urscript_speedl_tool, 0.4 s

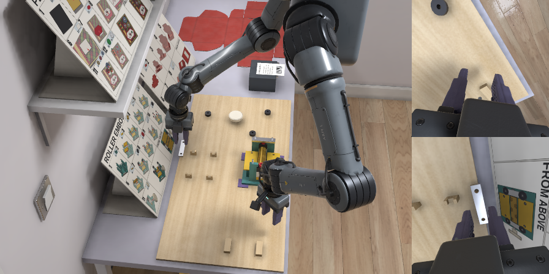R -138 1439 1427, 1 100 0, -99 1 14, 26. L 160 1410 1053, 0 100 -1, 60 -1 -80, 40. Base. Camera 1498, -2 71 71, 100 3 0

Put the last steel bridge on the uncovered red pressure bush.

speedl(in_tool([0.001, 0.003, 0.009, 0.00, 0.00, -0.03]), a=5) # right
rq_move(184) # right
speedl(in_tool([0.000, 0.000, 0.000, 0.00, 0.00, 0.00]), a=5) # left
rq_move(147) # left
set_base([0.000, 0.000, 0.000])
